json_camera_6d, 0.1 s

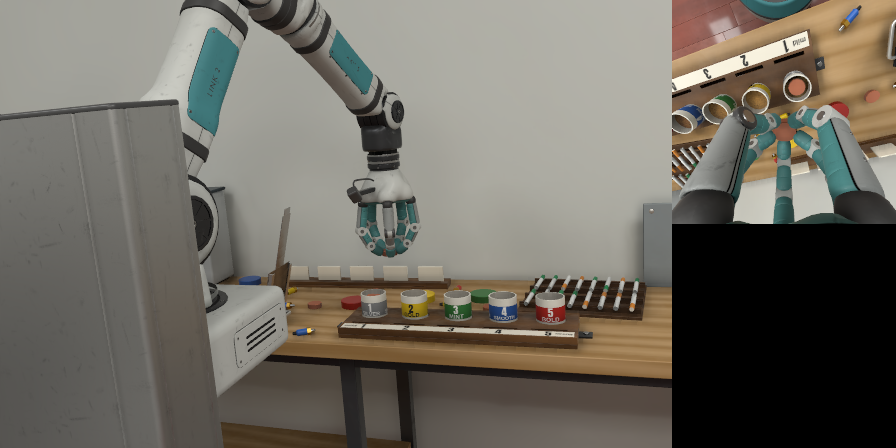R 102 44 1261, 9 98 19, 3 -20 98, 23, tips 0 -20 146, 20 -7 144, 12 16 145, -11 15 146, -17 -6 144. Base. Camera 427, -9 -98 -18
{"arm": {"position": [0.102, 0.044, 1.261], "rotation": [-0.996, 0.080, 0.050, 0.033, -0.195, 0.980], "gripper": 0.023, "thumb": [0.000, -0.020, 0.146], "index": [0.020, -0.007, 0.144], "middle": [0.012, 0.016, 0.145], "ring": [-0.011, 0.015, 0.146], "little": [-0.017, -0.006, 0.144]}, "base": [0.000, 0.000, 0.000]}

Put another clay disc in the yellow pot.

{"arm": {"position": [0.129, 0.067, 1.238], "rotation": [-0.996, 0.089, 0.003, -0.014, -0.185, 0.983], "gripper": 0.008, "thumb": [0.000, -0.011, 0.141], "index": [0.013, -0.005, 0.141], "middle": [0.007, 0.010, 0.141], "ring": [-0.006, 0.005, 0.140], "little": [-0.011, -0.003, 0.141]}, "base": [0.000, 0.000, 0.000]}
